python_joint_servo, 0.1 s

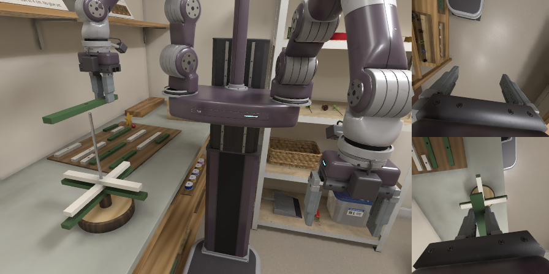R joints 36 -7 20 123 0 44 -33, 274 -343 360, 0 0 -100, 4 100 0, 23. L joints 7 40 7 93 0 39 -7, 499 246 239, 0 0 -100, 0 100 0, 94. Torso joints 875. Base. Camera 867 81 531, -90 -19 -39, -22 98 2
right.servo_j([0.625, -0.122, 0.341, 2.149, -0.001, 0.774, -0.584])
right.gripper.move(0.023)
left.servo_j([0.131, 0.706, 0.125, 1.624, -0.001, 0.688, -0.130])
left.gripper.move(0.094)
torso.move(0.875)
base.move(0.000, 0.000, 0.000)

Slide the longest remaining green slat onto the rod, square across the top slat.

right.servo_j([0.628, -0.101, 0.310, 2.188, -0.005, 0.750, -0.584])
right.gripper.move(0.000)
left.servo_j([0.130, 0.689, 0.163, 1.600, -0.001, 0.692, -0.129])
